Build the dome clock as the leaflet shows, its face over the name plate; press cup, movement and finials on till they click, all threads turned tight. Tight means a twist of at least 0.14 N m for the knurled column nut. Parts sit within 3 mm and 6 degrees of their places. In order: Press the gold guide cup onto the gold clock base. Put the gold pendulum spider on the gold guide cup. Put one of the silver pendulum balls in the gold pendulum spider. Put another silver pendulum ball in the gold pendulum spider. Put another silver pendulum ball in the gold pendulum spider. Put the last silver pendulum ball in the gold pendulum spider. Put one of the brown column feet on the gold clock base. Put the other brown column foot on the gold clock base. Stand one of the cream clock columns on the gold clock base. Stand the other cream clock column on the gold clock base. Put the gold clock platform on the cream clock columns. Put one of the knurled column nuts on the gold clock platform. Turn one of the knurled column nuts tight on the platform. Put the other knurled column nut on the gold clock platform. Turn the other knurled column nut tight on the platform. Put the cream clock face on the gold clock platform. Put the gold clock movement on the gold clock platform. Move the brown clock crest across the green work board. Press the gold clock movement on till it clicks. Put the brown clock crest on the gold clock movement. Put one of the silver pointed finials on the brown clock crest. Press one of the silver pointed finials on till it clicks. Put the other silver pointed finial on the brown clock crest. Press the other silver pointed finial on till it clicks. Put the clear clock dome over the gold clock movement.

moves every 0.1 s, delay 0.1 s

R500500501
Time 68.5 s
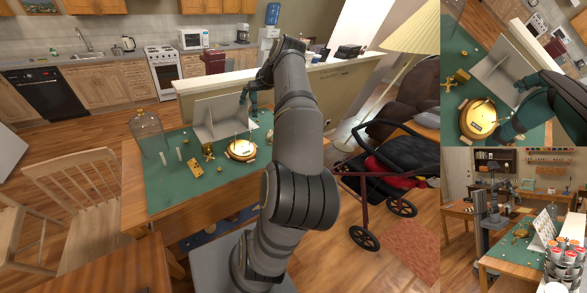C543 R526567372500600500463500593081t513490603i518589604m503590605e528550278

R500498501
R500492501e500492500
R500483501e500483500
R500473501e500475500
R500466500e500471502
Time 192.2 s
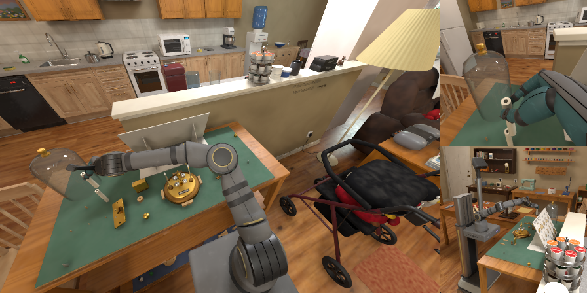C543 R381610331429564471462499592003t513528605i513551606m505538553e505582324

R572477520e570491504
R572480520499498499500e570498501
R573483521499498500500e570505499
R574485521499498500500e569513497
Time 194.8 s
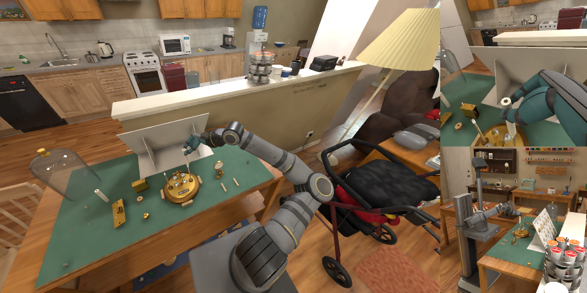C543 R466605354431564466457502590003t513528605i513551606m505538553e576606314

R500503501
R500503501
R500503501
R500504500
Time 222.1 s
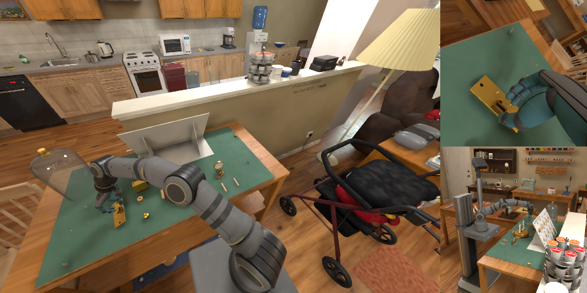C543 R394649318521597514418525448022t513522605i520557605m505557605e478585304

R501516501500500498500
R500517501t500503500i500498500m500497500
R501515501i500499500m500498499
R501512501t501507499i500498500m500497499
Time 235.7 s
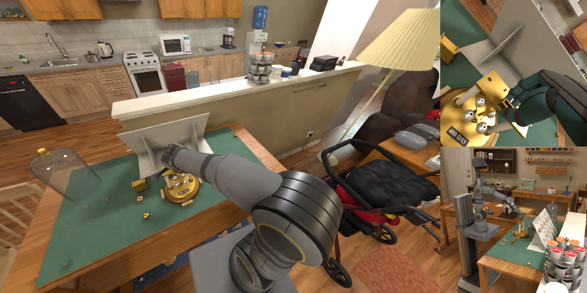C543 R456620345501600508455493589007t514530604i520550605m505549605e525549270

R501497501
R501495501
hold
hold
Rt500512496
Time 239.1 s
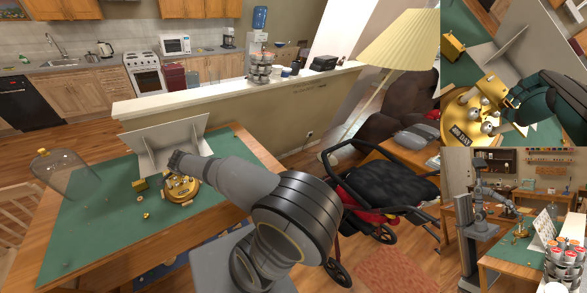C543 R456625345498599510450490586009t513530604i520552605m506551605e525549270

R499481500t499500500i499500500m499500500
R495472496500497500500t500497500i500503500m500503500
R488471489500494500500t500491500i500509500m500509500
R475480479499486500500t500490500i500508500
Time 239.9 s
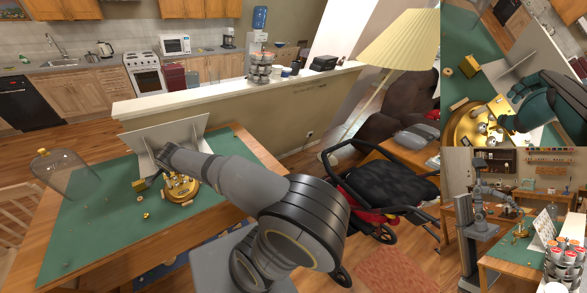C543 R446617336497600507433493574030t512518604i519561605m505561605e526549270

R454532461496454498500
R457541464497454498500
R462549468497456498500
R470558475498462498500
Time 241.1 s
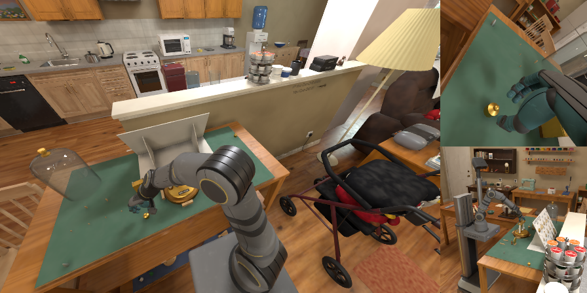C543 R422651316501600500400501497031t512518604i520561605m506562605e504556291

hold
R502505498
R503511496
R503517495
R503520496t500502500i500498500m500497500
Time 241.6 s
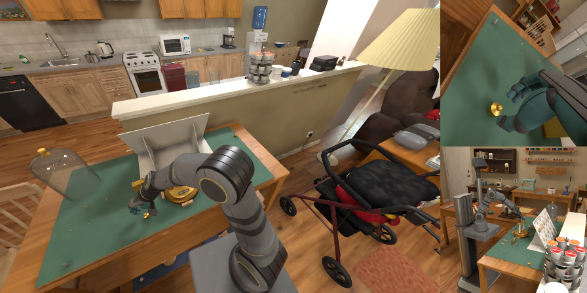C543 R423653315501600500400501497031t512518604i520561605m506562605e504557291

R502519498i500499500m500499500
R501515499t501506499i500498500m500497499
R501509500t500503500i500496500m500496500
Rt500503500m500496500
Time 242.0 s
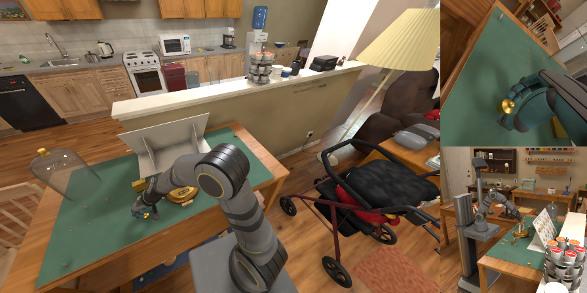C543 R423658314501600500400501497026t513521604i520560605m505559605e502558294

Rt500502501i500496501m500496501
Ri500496500m500496500
Rt500503500i500495500m500495500
Rt500504500i500494500m500495500
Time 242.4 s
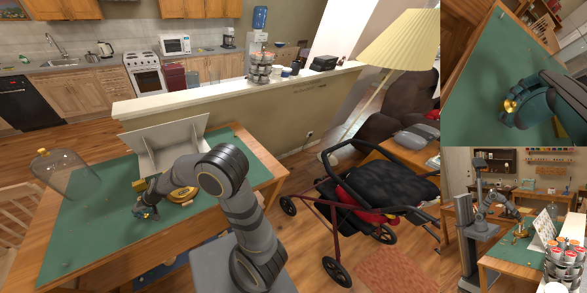C543 R423659314501600500400501497019t513523605i520555606m505554605e502559295

Rt499500500i500499500m500497500
Rt500505499i500498499m500499499
Rt501509497i499497498m500498498
R500498501t501510497
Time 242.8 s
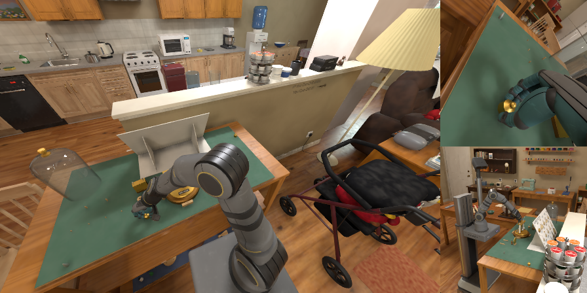C543 R423659314501600500400501497017t513523605i520553606m506553605e502559295

R500490501i499495499m500496499
R501479501500499501500
R503462504500495501500
R506447508500490500500m499495498
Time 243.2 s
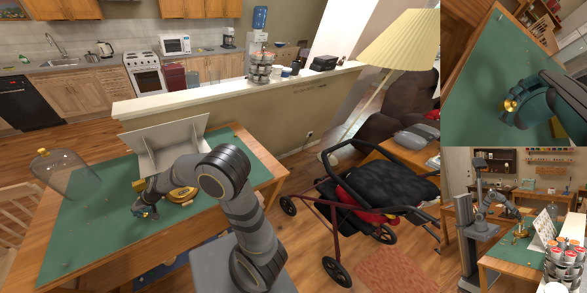C543 R423656314500600500400500496016t513525604i520554606m506553606e503558294

R511437516500482500500
R517434523500475499500
R523438533500468500500
R528443541500463500500
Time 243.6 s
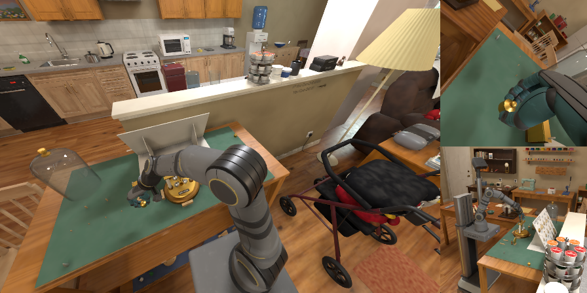C543 R426637318500600500403500477016t513524604i520553606m505552605e508554289

R533451548499462500500
R537458552499463499500
R537468551499469499500
R533478546500476500500
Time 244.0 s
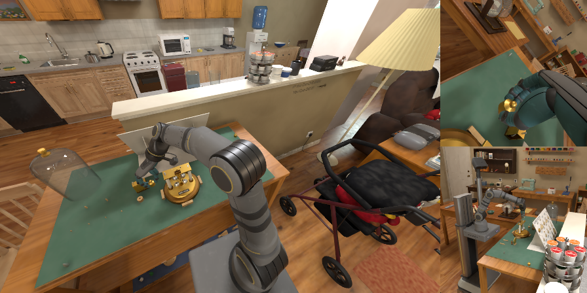C543 R435622332500600500419500442016t513524604i520553606m505552605e509556295

R524491534500485500500
R515502522500491500500
R508506511
hold
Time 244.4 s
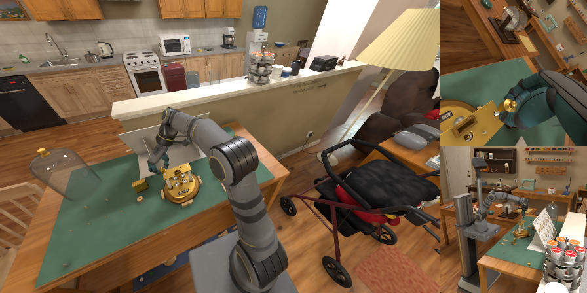C543 R443619343500600500430500429016t513524604i520553606m505552605e508561303

hold
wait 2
R500500500
R500501500499500500500
R499503500497500501500
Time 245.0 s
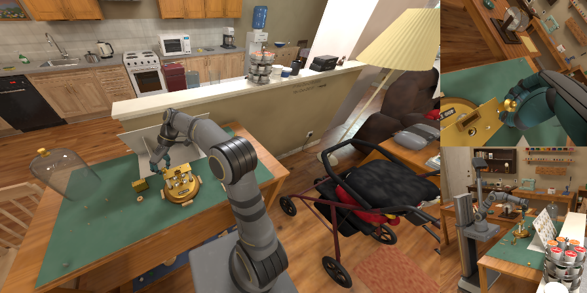C543 R443620343501600500431500428016t513524604i520553606m505552605e507561304

R499504501
R499504501
R500503501
R500502500
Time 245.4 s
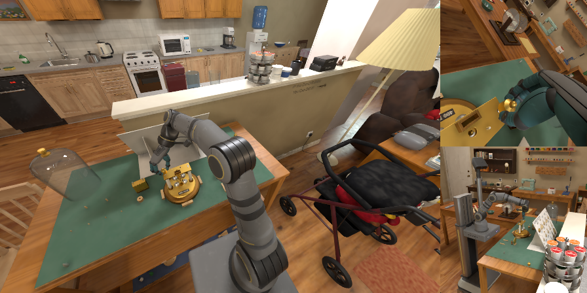C543 R443621343500600497431498428016t513524604i520553606m505552605e507562305

R501503500
R501503500
R501504500
R501504501
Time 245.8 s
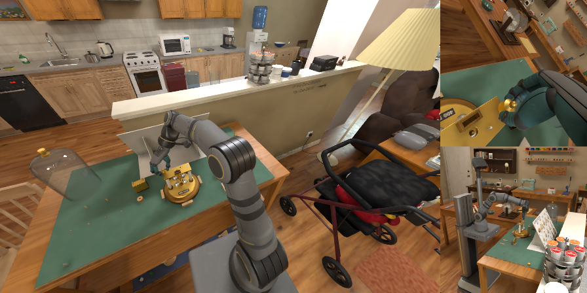C543 R443622343500600497431498428016t513524604i520553606m505552605e507562306

R500504501
R500504501
hold
R501502500
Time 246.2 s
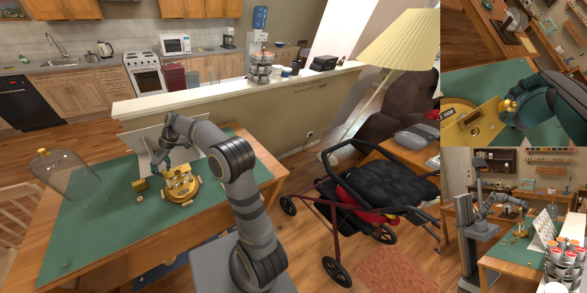C543 R443624343500600497431498428016t513525604i520553606m505552605e507562306

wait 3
R501500500501503499500t500510498i499493498
R501500500502509499500m500495498
R501500500503526499500
R501500500502544499500
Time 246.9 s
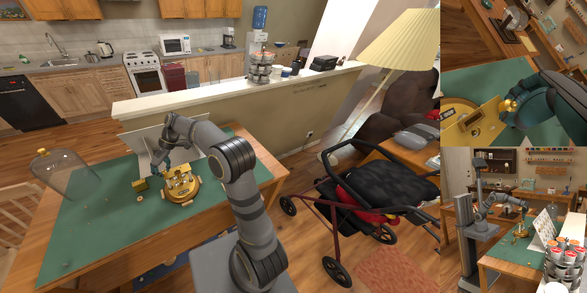C543 R443624343500600498429499430016t512525604i520553606m505552605e507562305

R501500501501559500500t502511497
R501500501500565500500
R502500501500568500500
R502500501500567500500
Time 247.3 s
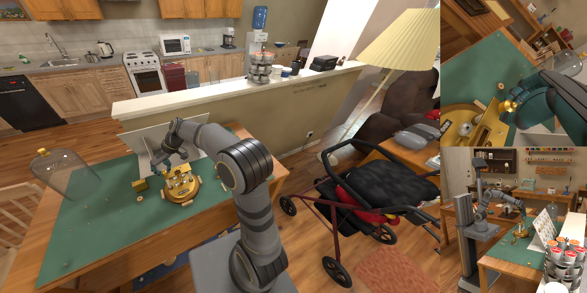C543 R443624343501600500403501475015t512524604i520552605m505552605e513555294

R502500500500562500500
R502500500501556501500
R501501500501551501500
R501501500501549500500
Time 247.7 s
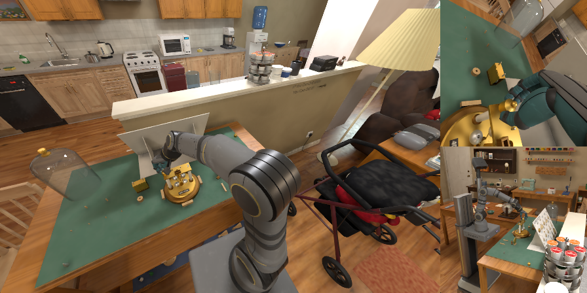C543 R443624343501600499409501542015t512525604i520553606m505553605e518551282

R500500500500548500500
R500500500500551500500
R500500500501557500500
R500500501502563499500t503509498i499492498m500493498
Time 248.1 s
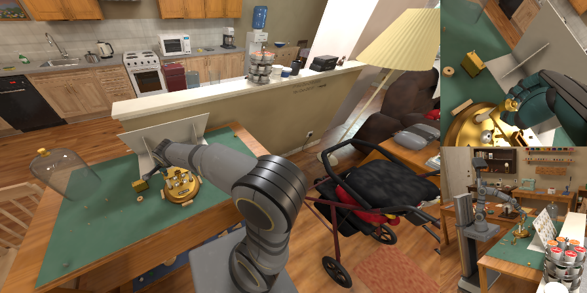C543 R443624343500600498443502582015t512526604i520553606m505553605e519550278

R500500501502567499500
R500500501502569499500
R500500501502569499500
R500500500501569499500
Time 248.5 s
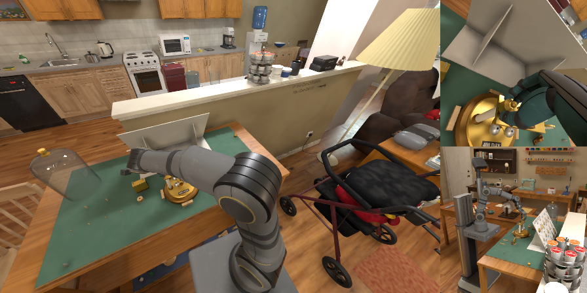C543 R443624343499600499508502600015t512525604i520553606m505552605e510552282

R500500500500569499500e447530521
R500500500500560499500t502506499i499497499m500497499
R500500500500543498500t500501500i500499500m500499500
R500500500500522498500t500499500i500501500m500501500
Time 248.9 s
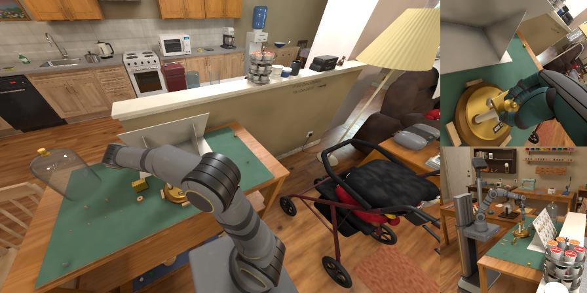C543 R443624343498600500572501569015t512524605i520552606m505552605e495560289

R500501500500505499500t500499500i500502500m500501500
R500501500500486499500t501498500i500503500m500502500
R501500501500464500500t501497500i500503500m500502500
R501499501500445500500t501495500i500506500m500506500
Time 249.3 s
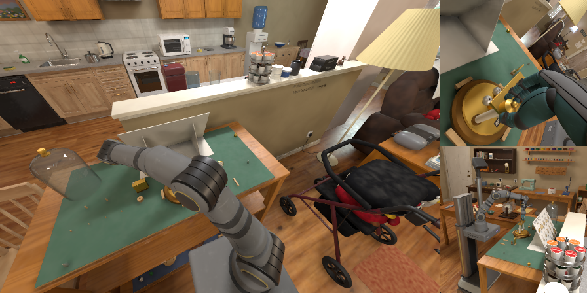C543 R443624343499600501582500557019t511522605i520554606m505554606e492563290

R501499501500433500500t501497500m500506499
R501499500500428500500i500503500m500504500
R501499499500426500500m500501500
R502499500500428500500
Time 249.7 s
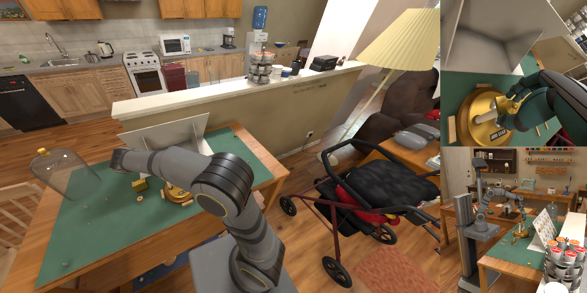C543 R443624343499600500533501595029t513519605i520560606m505560605e504554284

R502499500500433500500
R501499501500439501500
R501499501500445501500
R501498503500449501500
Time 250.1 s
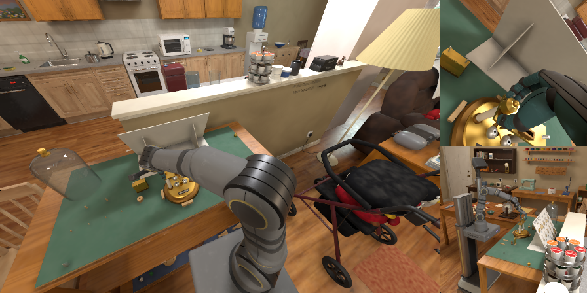C543 R443625342501600498460502592029t513518605i520560606m505560606e517550279

R501498503501451501500
R500498503500449501500
R499498503500445502500
R499498502499440502500
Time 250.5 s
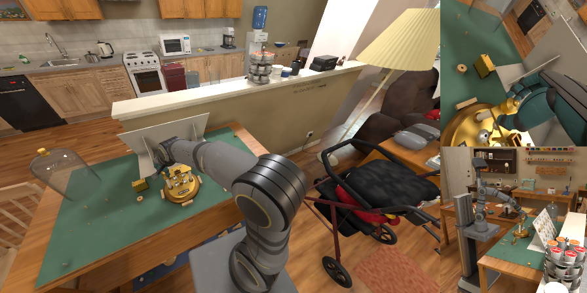C543 R443624343502600499418502557029t513518605i520560606m505560606e519550280

R498498502499434502500
R498498501499430502500
R499499501499427502500
R500499501499425501500t500505500i500494500m500495500
